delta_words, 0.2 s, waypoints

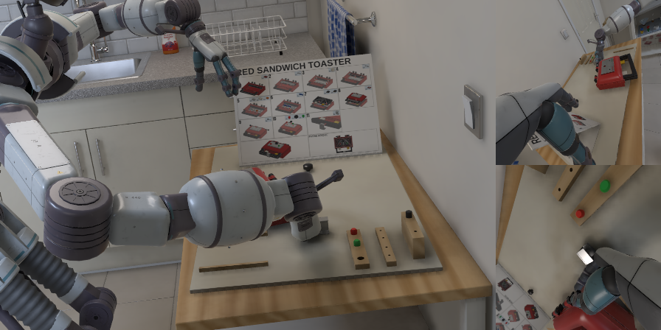R 32 692 1536, -20 2 98, 17 99 1, 0, tips 22 43 153, 24 70 155, 9 56 78. L -157 515 2028, 0 100 0, -73 0 68, 115, tips 22 10 153, 30 -125 155, 6 -126 155. Base. Camera 754, -4 35 93, 99 11 0

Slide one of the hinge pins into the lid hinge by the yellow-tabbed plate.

R left 1 away 6 tipaway 0 open 1t502516495i503484494m500500500 L right 0t500500500i500500500m500500500 B500500500
